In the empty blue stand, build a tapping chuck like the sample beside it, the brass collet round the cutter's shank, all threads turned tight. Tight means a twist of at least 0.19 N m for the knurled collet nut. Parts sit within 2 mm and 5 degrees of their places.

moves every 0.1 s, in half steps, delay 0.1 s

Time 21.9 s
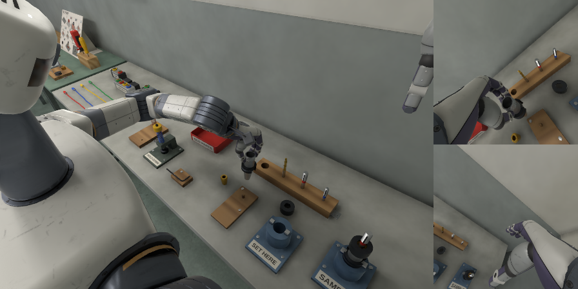C542 R567546326500600500571500571096t515488623i521606624m504606625r487607622l472604602e558543239 L513628378501600500424500435021t514472624i524433625m506438624r490457556l478458551e435602417

L538464391500496500500t503483495e608414457
L536466393500496502500e600406448
L535468397500496500500e590404438
L532474404500496500500e577402436
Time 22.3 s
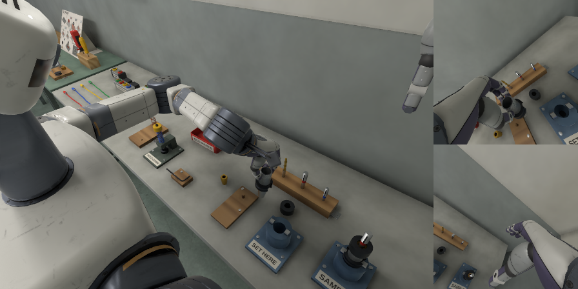C542 R567546326500600500571500571096t515488623i521606624m504606625r487607622l472604602e558543239 L521622355500600500426500433021t515472624i524433625m506438624r490457556l478458551e457586407

L528486415498496500500e560412440
L522500433498496500500e544434445
L515512460498496500500e526470464
L506518480500496500500e515498481
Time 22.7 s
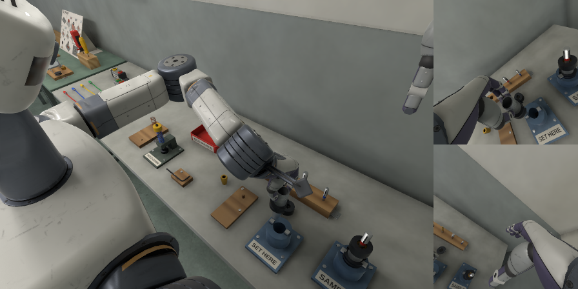C542 R567547326500600500571500571096t515488623i521606624m504606625r487607622l472604602e558543239 L527619337500600500428500430021t515472624i524433625m506438624r490457556l478458551e470569394

L501514494m500502499e505506495
hold
hold
hold
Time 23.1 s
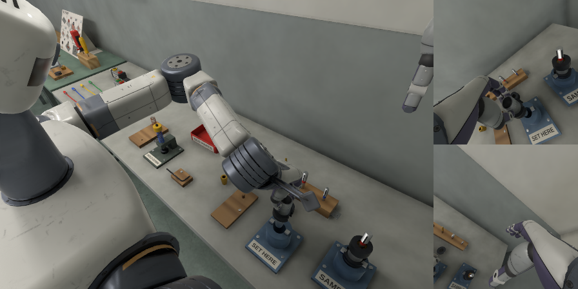C542 R567546327500600500571500571096t515488623i521606624m504606625r487607622l472604602e558543239 L528622335500600500430500429022t515472624i524433625m506438624r490457556l478458551e472569391

L494506499500502490500
L490516500502502481500
L490532502503502483500
L496544501e500540502
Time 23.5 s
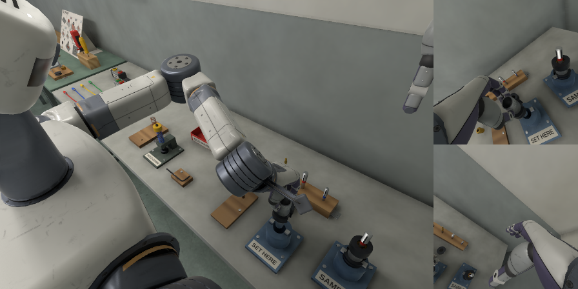C542 R567546326500600500571500571096t515488623i521606624m504606625r487607622l472604602e558543239 L527625335508600501429506430022t515472624i524433625m506438624r490457556l478458551e472571393

L500548500e498562502
L500546498e496566503
L500536500e496550501
L500528500e496538501
